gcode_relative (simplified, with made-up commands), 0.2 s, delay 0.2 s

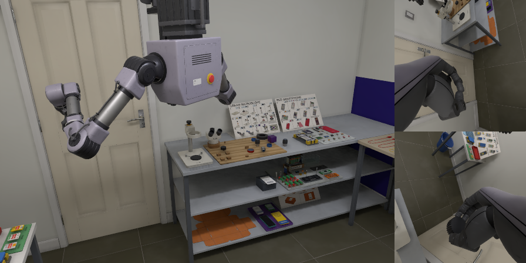R 459 -353 1212, 34 -25 -91, 10 97 -23, 33, tips 16 21 124, 22 69 125, 5 70 125, -12 43 55, -28 40 51. L 459 351 1212, 34 25 -90, -10 97 23, 0, tips 15 -40 108, 21 -51 109, 5 -44 68, -12 -41 61, -27 -38 55. Base. Camera -860 935 1639, 62 -71 -33, -76 -65 -5

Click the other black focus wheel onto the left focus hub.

T1 G91 G1 X0.0 Y0.0 Z0.0 A0.0 B0.0 C0.0 S18.0
M100 (base) 3.1 -32.9 -3.4
